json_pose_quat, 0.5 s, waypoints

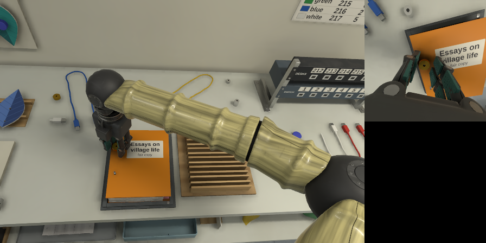R 540 260 878, 0 0 -100, 20 -98 0, 35. Camera 306 -67 1522, 53 29 -80, 60 -79 11
{"arm": {"position": [0.540, 0.260, 0.878], "rotation": [0.001, -0.995, -0.102, -0.001], "gripper": 0.035}}

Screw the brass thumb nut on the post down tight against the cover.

{"arm": {"position": [0.539, 0.260, 0.878], "rotation": [0.001, -0.816, -0.578, -0.001]}}
